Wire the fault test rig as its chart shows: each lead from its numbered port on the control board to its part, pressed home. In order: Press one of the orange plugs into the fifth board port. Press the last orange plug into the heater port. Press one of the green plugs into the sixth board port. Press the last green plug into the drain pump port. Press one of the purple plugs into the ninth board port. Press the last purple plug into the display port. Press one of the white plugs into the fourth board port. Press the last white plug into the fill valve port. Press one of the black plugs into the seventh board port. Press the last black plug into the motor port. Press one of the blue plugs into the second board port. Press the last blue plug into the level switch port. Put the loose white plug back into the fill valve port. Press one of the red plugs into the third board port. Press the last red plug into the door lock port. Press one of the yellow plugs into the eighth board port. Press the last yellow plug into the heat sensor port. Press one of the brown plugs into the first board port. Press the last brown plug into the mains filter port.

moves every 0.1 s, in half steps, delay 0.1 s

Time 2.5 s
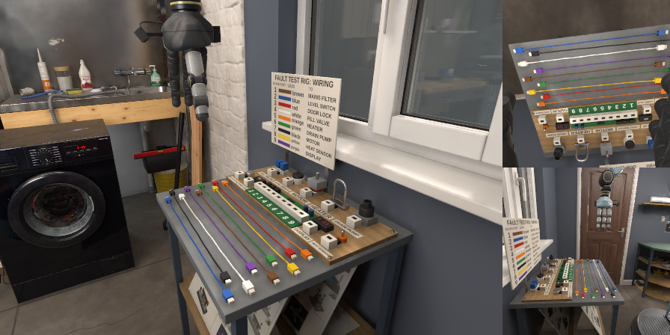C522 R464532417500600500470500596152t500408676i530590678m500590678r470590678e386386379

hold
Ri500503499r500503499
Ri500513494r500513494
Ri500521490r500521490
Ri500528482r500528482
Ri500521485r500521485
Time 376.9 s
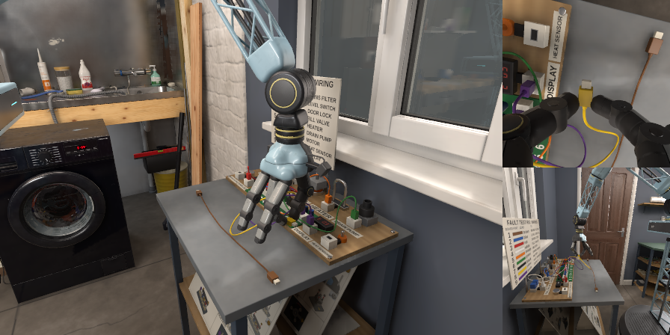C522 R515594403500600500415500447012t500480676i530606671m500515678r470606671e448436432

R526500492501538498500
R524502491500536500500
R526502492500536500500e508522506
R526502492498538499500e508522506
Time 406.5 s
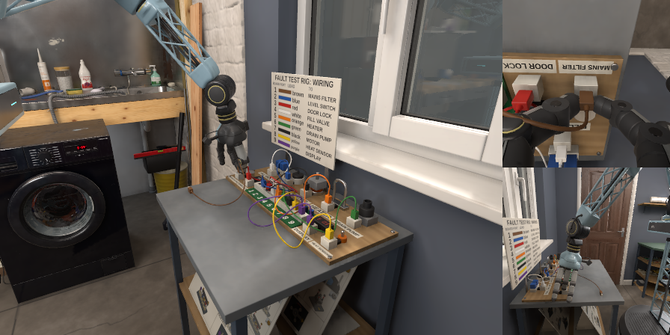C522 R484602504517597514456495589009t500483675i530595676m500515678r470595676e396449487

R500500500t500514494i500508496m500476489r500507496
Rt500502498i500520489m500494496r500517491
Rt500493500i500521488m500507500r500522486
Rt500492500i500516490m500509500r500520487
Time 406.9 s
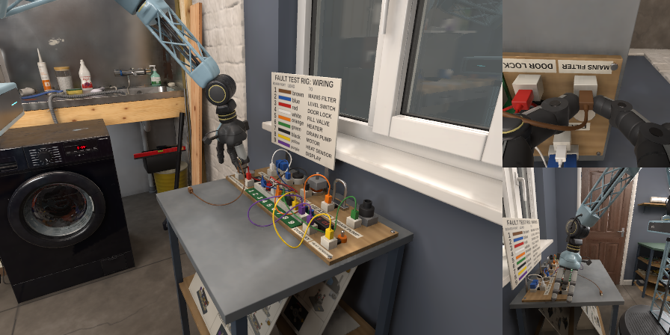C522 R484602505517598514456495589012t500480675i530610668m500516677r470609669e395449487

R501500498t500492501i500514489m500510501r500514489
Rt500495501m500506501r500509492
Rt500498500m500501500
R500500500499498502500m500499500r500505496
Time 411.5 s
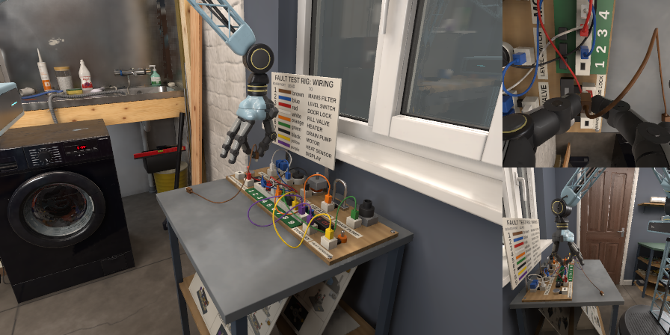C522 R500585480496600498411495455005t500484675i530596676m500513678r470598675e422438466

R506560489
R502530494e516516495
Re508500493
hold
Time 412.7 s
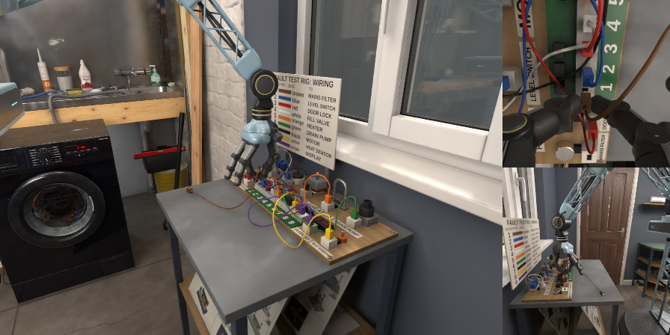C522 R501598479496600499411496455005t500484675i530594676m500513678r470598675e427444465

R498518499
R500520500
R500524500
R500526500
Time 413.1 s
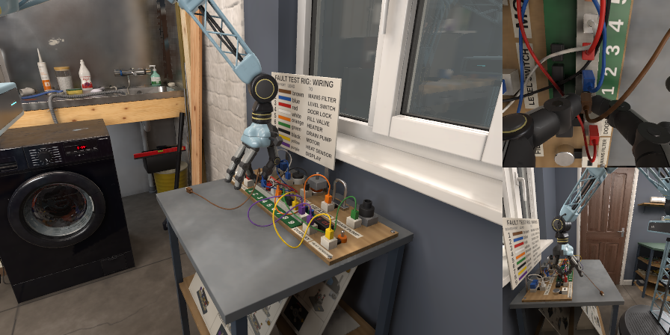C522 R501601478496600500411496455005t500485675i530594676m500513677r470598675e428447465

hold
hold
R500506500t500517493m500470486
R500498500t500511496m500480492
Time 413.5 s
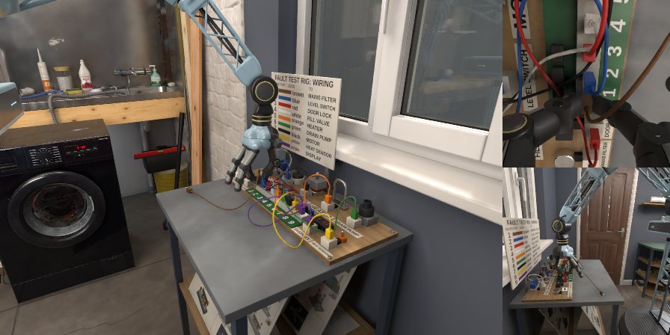C522 R501602479496600500411496455005t500485675i530594676m500513677r470598675e429447465

R500498500t500504499m500493498
Rt500500499m500500499
Rt500500499m500500499
Rt500500499m500500499
Rt500499500m500500499
Rt500497500i500504498m500503500r500503498
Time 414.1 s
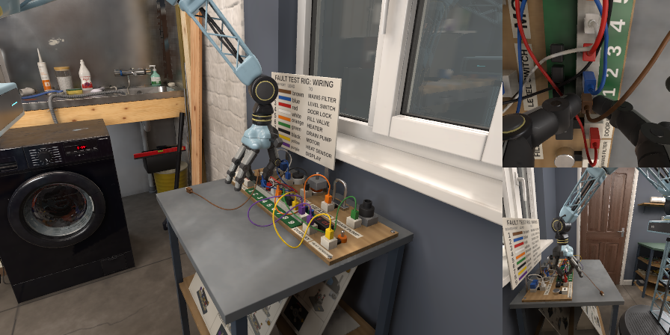C522 R501602479496600499411496455010t500483675i530594676m500516677r470598675e428447465

Rt500495500m500505500
hold
Rt500497500i500511495r500510494
R500494500i500514492r500516490
R500474500t500499501i500520488r500516489
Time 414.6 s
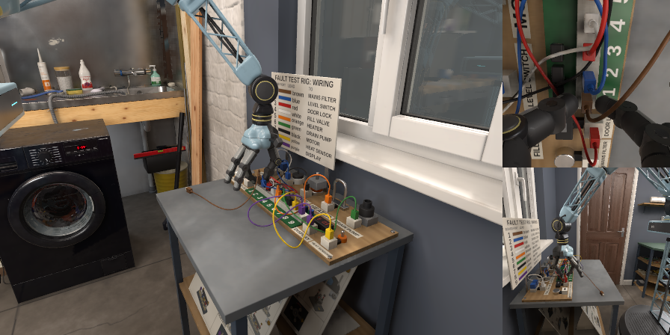C522 R501602479496600499411496455019t500478675i530602672m500521678r470605671e428446465

R501448498i500520486m500499500r500517487
R504432491502500501500t500499501m500499500r500511491
R508434479506500502500t500502500i500504497m500495499r500503497
R523458452510500503500t500501500i500502498m500500501r500502498
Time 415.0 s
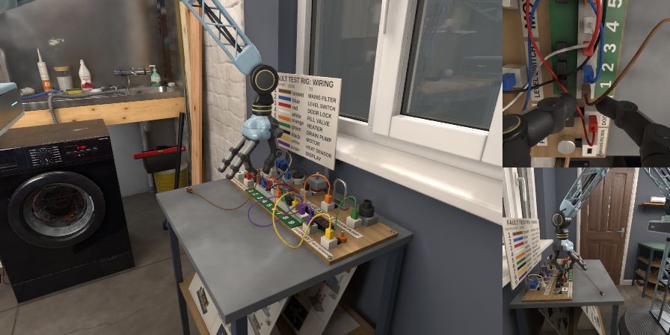C522 R502591478496600500411497455019t500477676i530623658m500520678r470623658e426438462

R534484431515500504500m500500501
R533514435515500504500t500503499i500499501m500496499r500499501
R523532455513502502500t500501500i500502499m500499500r500502499e555508443
R508542483t500502500i500500501m500496499r500501500e540520470
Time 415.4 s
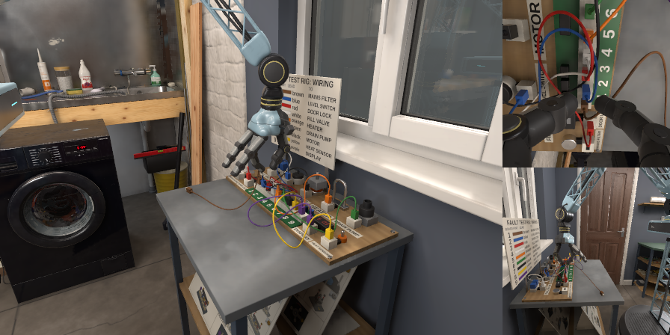C522 R508589466494599510411499455015t500479675i530623658m500518678r470623658e436435449

R501542498t500503499i500497503m500496498r500495504
R499526504t500500501i500501499m500501501r500500499
R499510502i500502498m500502501r500502498
Rt500499501r500505496
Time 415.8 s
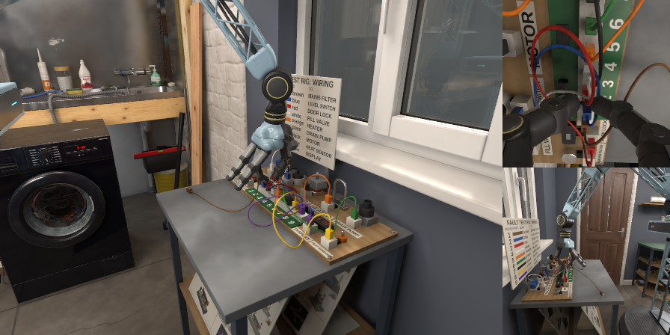C522 R509596465494599512411500455011t500481675i530623659m500516677r470618663e439439448

Rr500505496
Rm500501500r500505496
Rt500499500m500502500r500503497
R498504499t500498500m500502500
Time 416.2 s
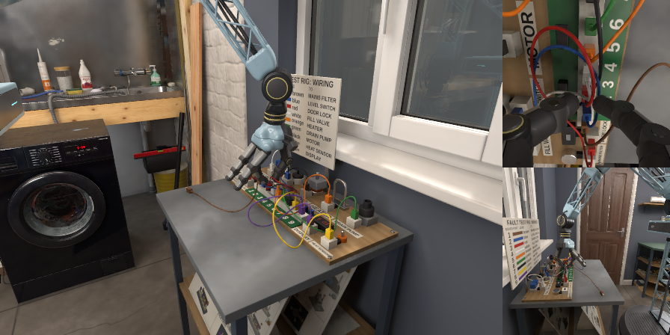C522 R509596465494599512411500455014t500480676i530625657m500518678r470623658e439439448

R498510499m500502500
R497516500
R499518502
R499518502
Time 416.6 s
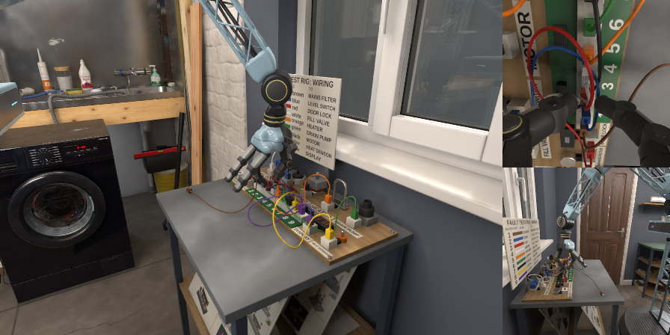C522 R508598465494599512411500455018t500478676i530625657m500520678r470625657e440441449

R499516502
R499512502
R500506500
hold
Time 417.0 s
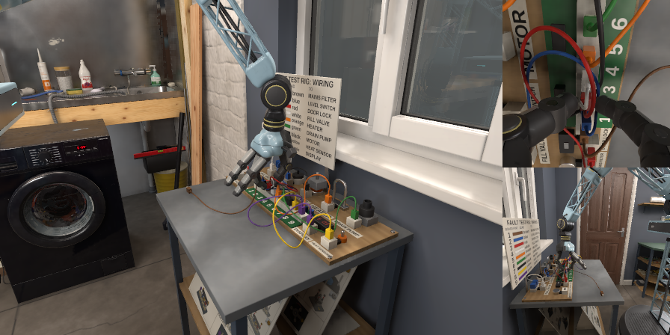C522 R508601465494599512410500455017t500478676i530625657m500519678r470625657e441442449

Rt500502500m500499501
Rt500505500m500496501
Rm500496500
Rt500505500m500495500
Rt500505500m500498500
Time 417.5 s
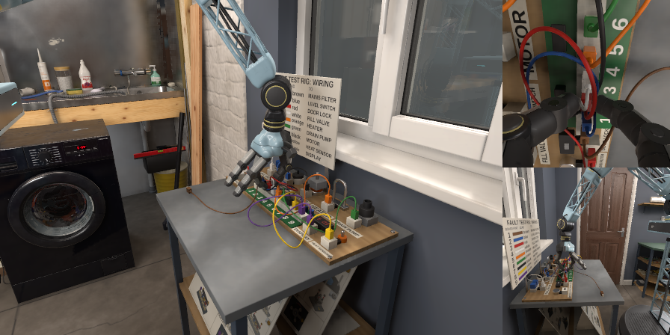C522 R508601465494599512410500455011t500481676i530625657m500516678r470625657e441442449

Rt500506500m500499500
Rt500506498i500499501m500492497r500499501
Rt500514494i500494505m500479491r500494506
Rt500521490i500493506m500467484r500493506
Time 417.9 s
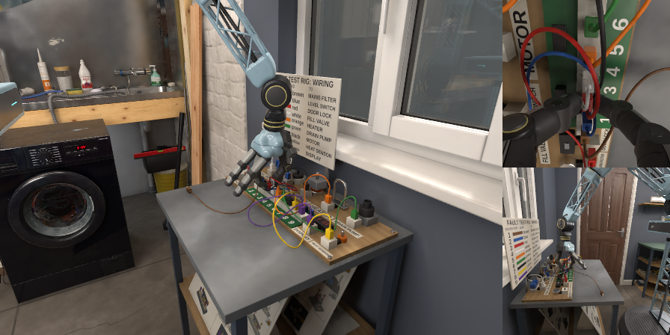C522 R508601465494599512410500455009t500484676i530624657m500516678r470624657e441442449

Rt500522489i500492506m500466482r500493506
Ri500492506r500492506
Ri500492506r500492506
Ri500492505r500492506
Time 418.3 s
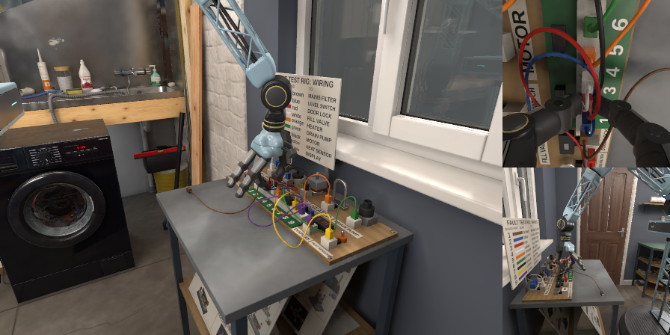C522 R508601465494599512411500455005t500485675i530615665m500514678r470615665e441442449

Ri500492505r500492505
Ri500492505r500492505
Ri500492505
R500494500498500499500i500492505r500493504
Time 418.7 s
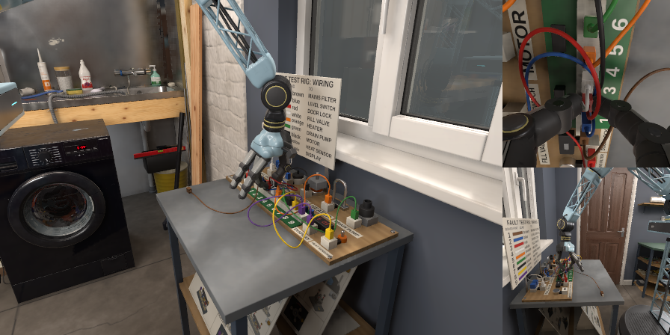C522 R508601465494599512411500455005t500485675i530606671m500514678r470606671e441442449

R500486500497500498500i500492504
R498484503491500496500
R496484505486500492500i500496502r500497501
R497490508486500492500
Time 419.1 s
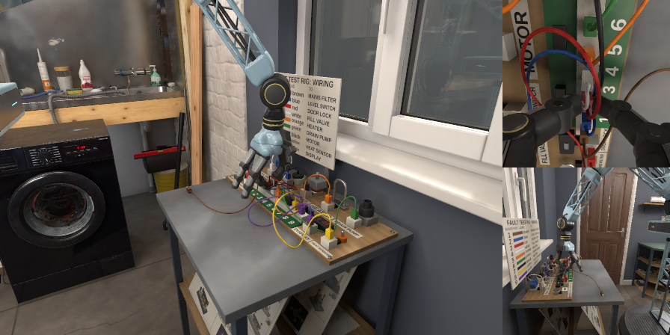C522 R508599466496600508411500455005t500485675i530597675m500514678r470600674e436441454

R497496508488500493500i500498501r500497501
Rr500496501
hold
R501500498498500499500
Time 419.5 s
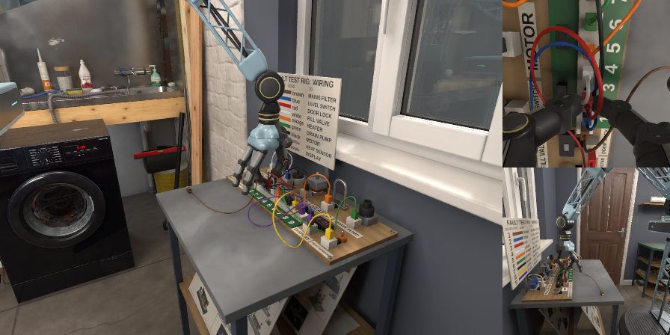C522 R508598466500600501411500455005t500485675i530595676m500514678r470596676e432442459

hold
hold
hold
R505502496497500508500
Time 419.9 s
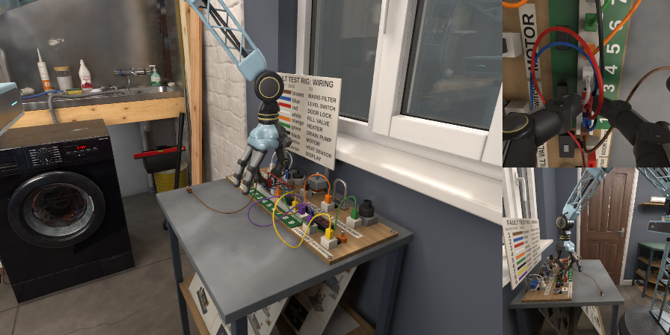C522 R508598466500600500411501455005t500485675i530595676m500514678r470595676e432442460

R511504496495500514500
R510506497497500510500
hold
hold
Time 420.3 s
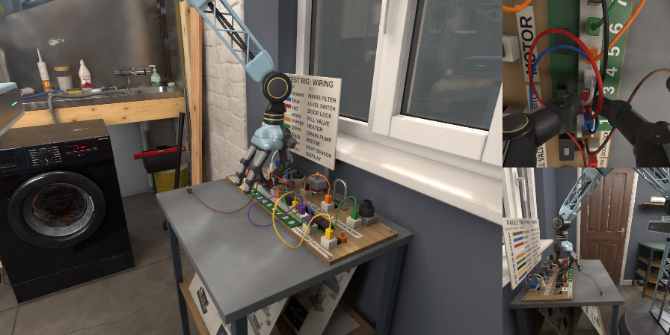C522 R509599466494600498411494455005t500485675i530595676m500514678r470595676e434446460

R500500500
R498502503
R492500507
R490500510
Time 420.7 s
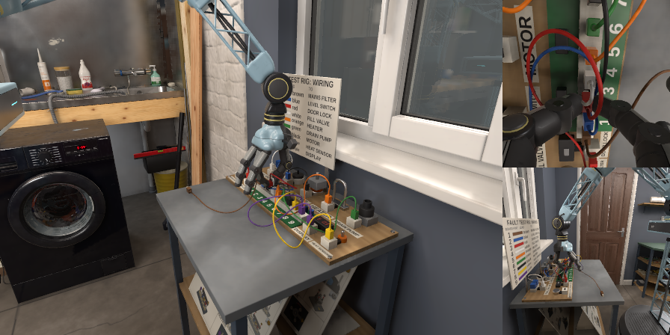C522 R509599466494600498411494455005t500485675i530595676m500514678r470595676e433446460

R490500510
R488500503
R487500498
R486500495
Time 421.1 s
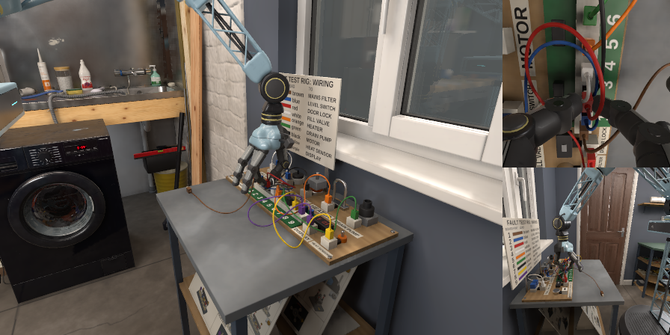C522 R506599467494600498411494455005t500485675i530595676m500514678r470595676e432445461

R488500496
hold
R496500499
hold
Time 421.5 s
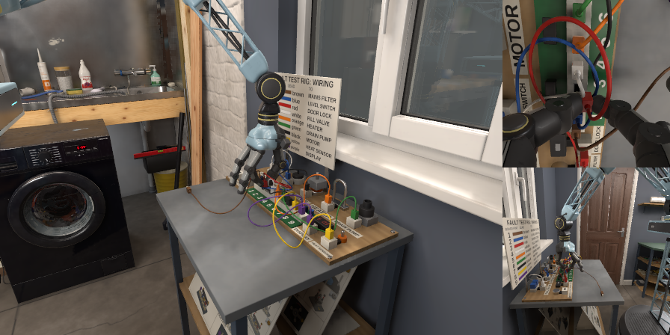C522 R504599467494600498411494455005t500486675i530595676m500514678r470595676e431444461

hold
hold
hold
hold
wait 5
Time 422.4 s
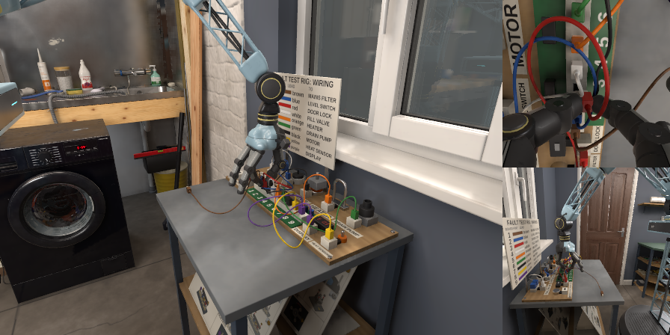C522 R504599467494600498411494455005t500486675i530595676m500514678r470595676e431444461

hold
R506500495
R513500492
R516500495
R517500500
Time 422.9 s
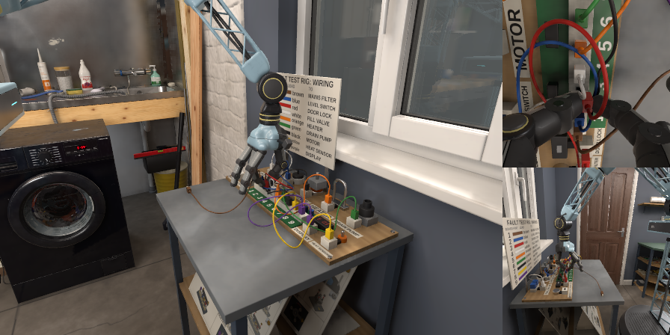C522 R506599466494600498411494455005t500486675i530595676m500514678r470595676e433445460

hold
hold
hold
hold
hold
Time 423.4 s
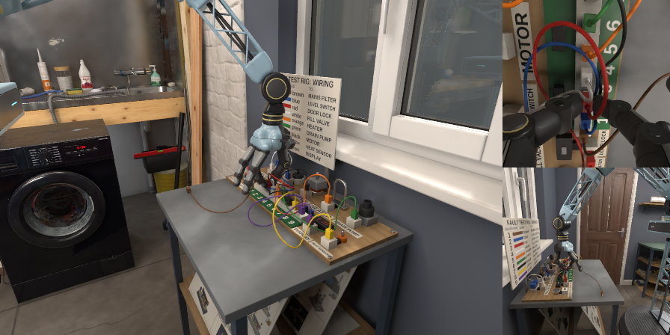C522 R508599466494600498411494455005t500486675i530595676m500514678r470595676e433446460

R502500501
R504500501
R503506500
R501512498e508508496
Re506504495
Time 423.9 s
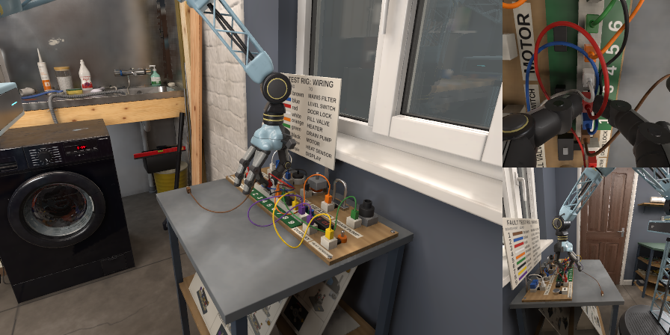C522 R508600466494600498411494455005t500486675i530595676m500514678r470595676e434447460

hold
hold
hold
hold
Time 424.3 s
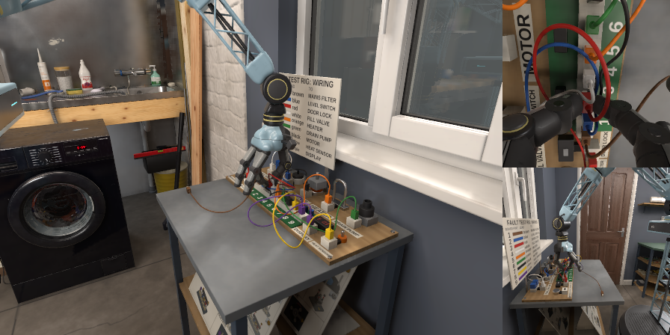C522 R508600466494600498411494455005t500486675i530595676m500514678r470595676e434446460

hold
hold
hold
hold
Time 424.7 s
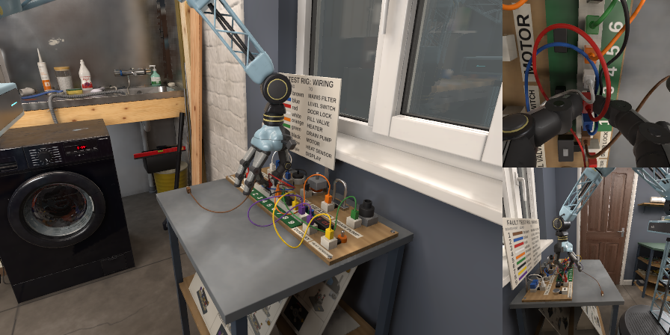C522 R508600466494600498411494455005t500486675i530595676m500514678r470595676e434446460

hold
hold
hold
hold
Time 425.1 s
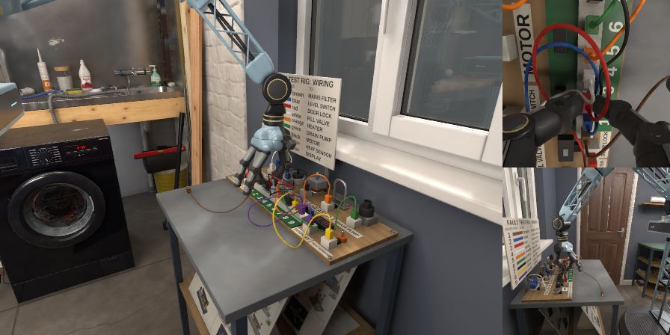C522 R509600466494600498411494455005t500486675i530595676m500514678r470595676e434446460

hold
R497502500
R497496500
hold
R497496500
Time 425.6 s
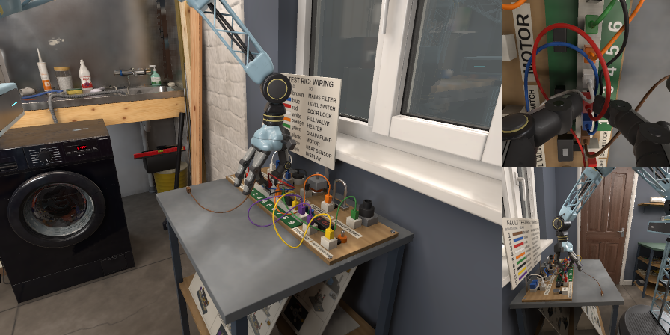C522 R508599466494600498411494455005t500486675i530595676m500514678r470595676e434446460

hold
hold
hold
R498500499
R497502498
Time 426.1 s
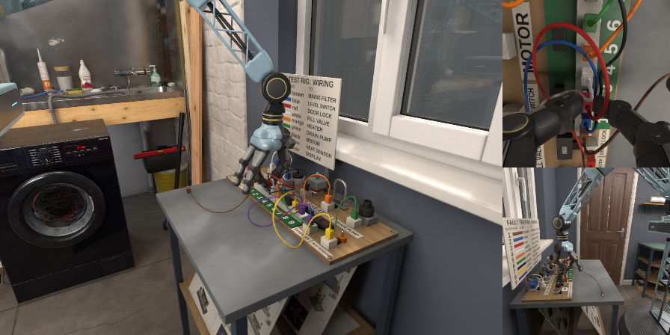C522 R508599466494600498411494455005t500486675i530595676m500514678r470595676e433446460

R498506499
R500512500
R500510500
hold
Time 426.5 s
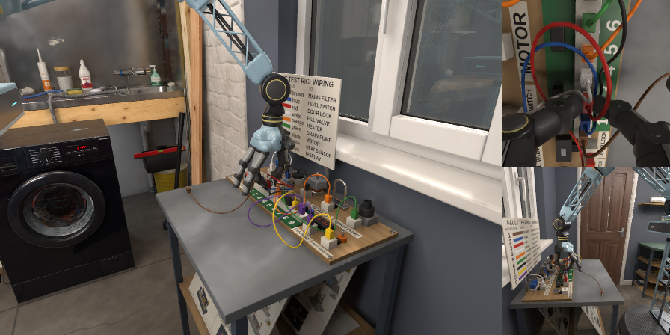C522 R508600466494600498411494455005t500486675i530595676m500514678r470595676e434446460

hold
R498512499
R498516499
R500520500
R500522500
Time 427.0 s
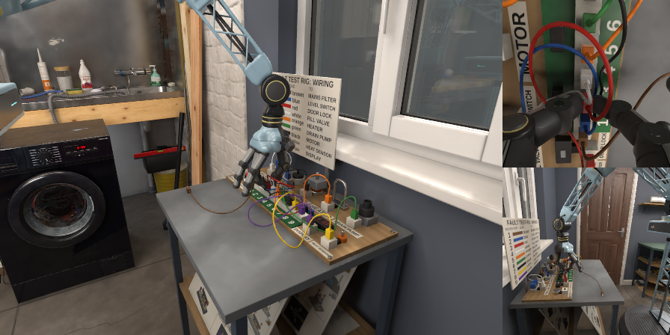C522 R508601466494600499411494455005t500486675i530595676m500514678r470595676e434447460

hold
R498514499
hold
hold
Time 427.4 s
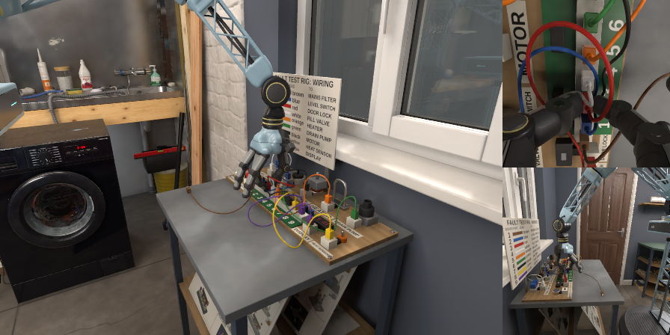C522 R508602466494600499411494455005t500486675i530595676m500514677r470595676e434448460

R498504499t500515494i500499500m500474488r500499501
R500498500t500513495m500477490r500500501
R500498500t500508496i500507496m500484493r500507497
Rt500499499i500520489m500497498r500520489
Rt500493500i500521488m500506500r500522487
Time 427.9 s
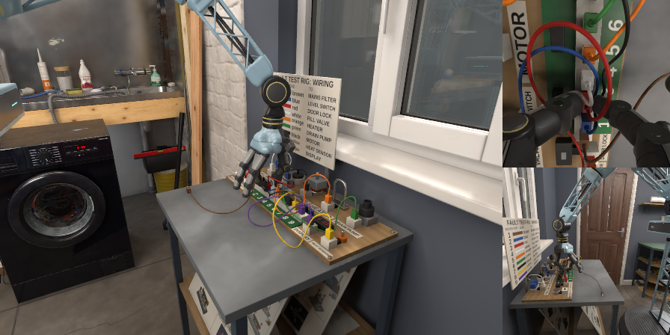C522 R508602466494600498411494455006t500484675i530597675m500514678r470598675e434448460

Rt500492500i500522486m500507500r500520487
Rt500492501i500514489m500508501r500514489
Rt500495501i500510492
Rt500498500m500505501
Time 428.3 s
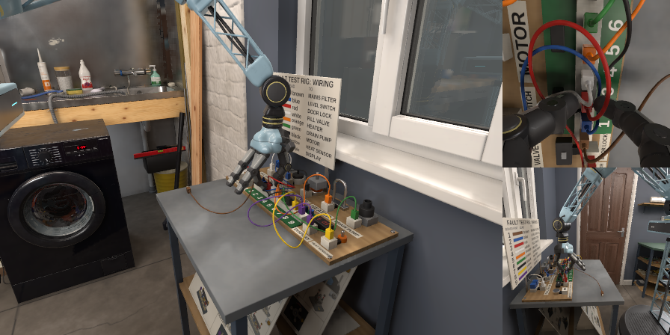C522 R508601466494600498411494455019t500477676i530622660m500520678r470621660e434447460

R500496500i500505496
R498480499i500502498r500501499
R498462499t500501500
R499444502i500501499m500499500
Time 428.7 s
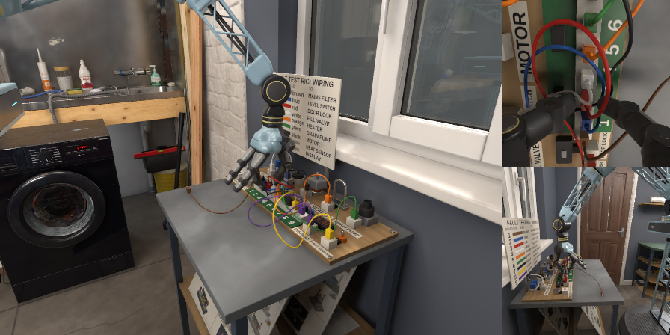C522 R508599466494600498411494455024t500476676i530624658m500523678r470624657e433444460

R496440509m500498500
R485456526501500496500i500503497
R476478542500500493500m500498500e466474515
R475492544500500493500e471484516
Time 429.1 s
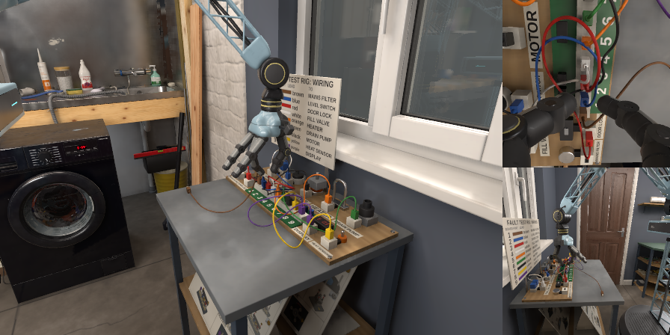C522 R506589470496600499411496455021t500477676i530623659m500522678r470624657e426437461

R481498536502500494500i500503497e476492515
R488502519
R496500509
hold
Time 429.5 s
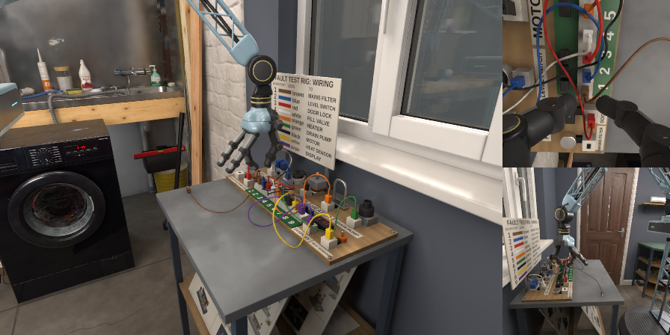C522 R502588476500600500411500455020t500477676i530622659m500521678r470624657e423436463

hold
R475502504500498500500i500502498m500499500
R447504508500494500500i500504497
R418506513500492500500
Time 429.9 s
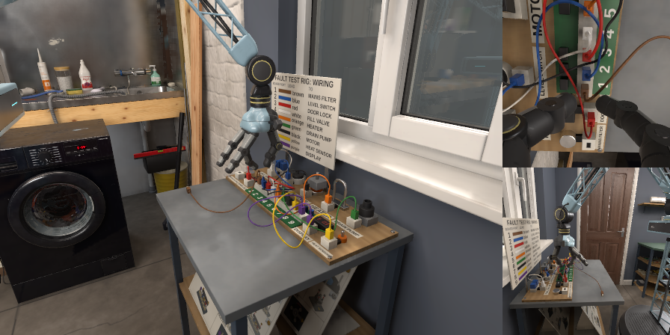C522 R499589477500600500411500454020t500477676i530622659m500521678r470624657e420434464

R402506514500490500500i500503497
R394508516500490500500i500501499
R390510518500490500500e451466509
R390510518500490500500e454470508
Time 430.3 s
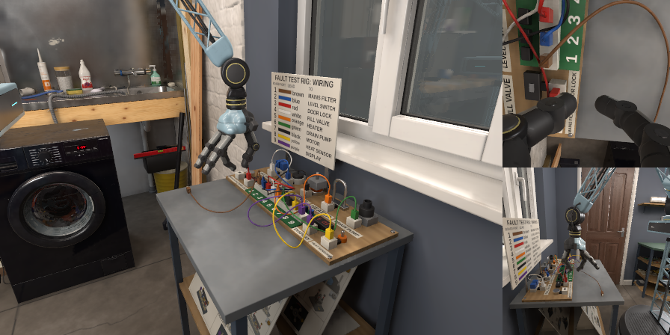C522 R479590480500600500414500448019t500477676i530625656m500520678r470624657e410427466

R391510516499490502500e453472510
R391508516499490502500e452476511
R391510516499490502500e453480510
R398514516500490500500
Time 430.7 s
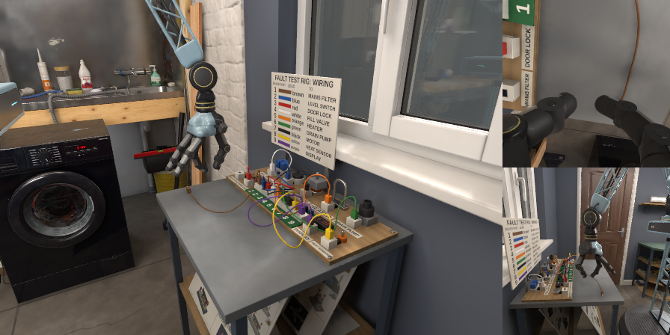C522 R455592484500600500419500442019t500477676i530625657m500520678r470624657e401421468

R409522515500490500500
R436532509499492502500
R462534507499494502500
R486524502
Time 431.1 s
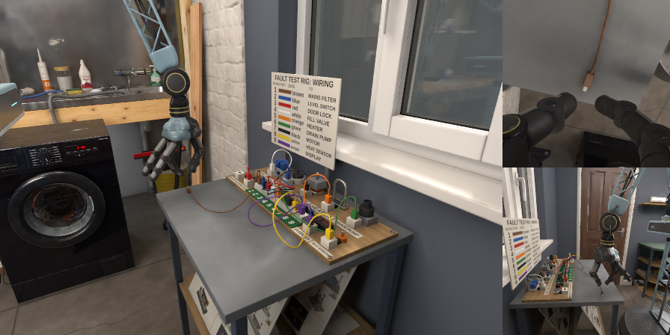C522 R439598486501600500422500437019t500477676i530625657m500520678r470624657e396423471

hold
hold
R500498500
R500500500
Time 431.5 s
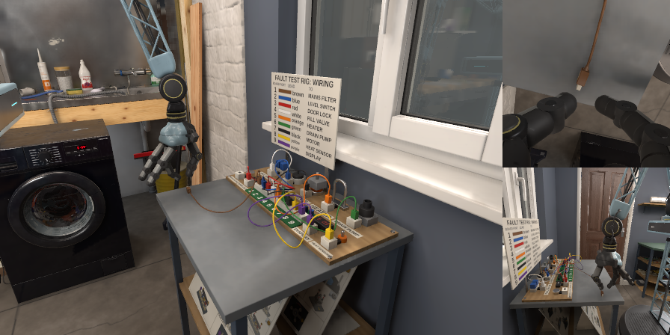C522 R438600486500600500423500436019t500477676i530625657m500520678r470624657e397423471

R502504497500506500500
R506510492500514500500
R510516490500522500500
R512518487500528500500
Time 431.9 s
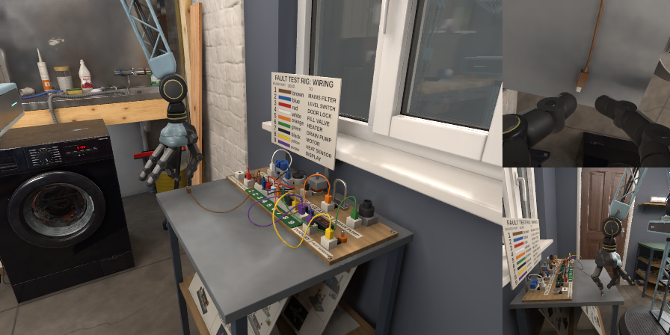C522 R438601486500600500419500442019t500477676i530625657m500520678r470624657e398425472

R512522487500530500500
R511524488502528501500
R509526492502520501500
R506526492500512500500
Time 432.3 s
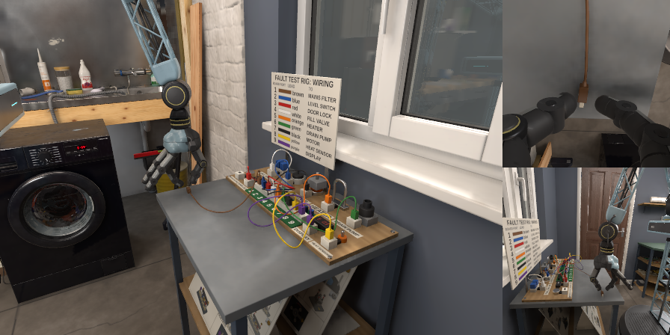C522 R441606483500600500409500460019t500477676i530625657m500520678r470624657e402429473

R504526495
R500524500
R500516500
hold
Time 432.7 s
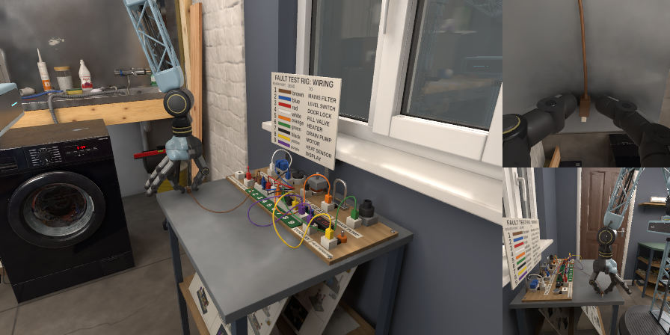C522 R442611483500600500407500463019t500478675i530625657m500520678r470624657e405433474

Rm500501500
Rt500502500m500497500
Rt500504500m500495500
hold
